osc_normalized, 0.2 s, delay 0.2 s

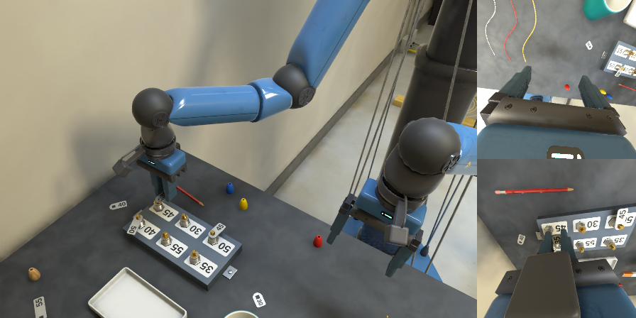R 468 -514 937, 0 -2 -100, 16 99 -2, 18. L 518 -93 1027, 13 -16 -98, -12 -98 15, 94. Camera 968 -121 1602, -67 -29 -68, -40 92 0

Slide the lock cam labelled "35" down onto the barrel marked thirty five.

[0.064, 0.065, 0.003, 0.001, 0.002, 0.362, 0.99, 0.000, 0.000, 0.000, 0.000, 0.000, 0.000, -1.00]
